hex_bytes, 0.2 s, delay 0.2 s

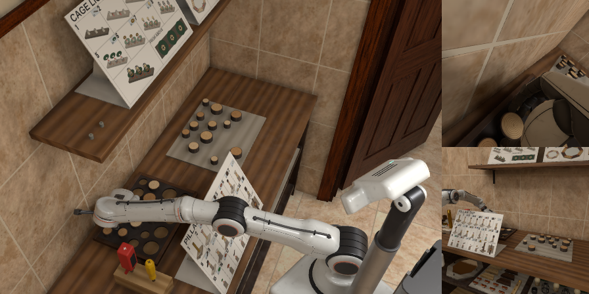R -380 1483 981, -8 100 4, 11 -3 99, 51, tips 21 30 176, 33 102 178, 9 102 178, -15 60 80, -31 59 72. Base. Camera 1523, 1 74 67, 100 -1 0

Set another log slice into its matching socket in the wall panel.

8028017F48008008009A07F37F08028028207F980082A800800800800800800800800800800
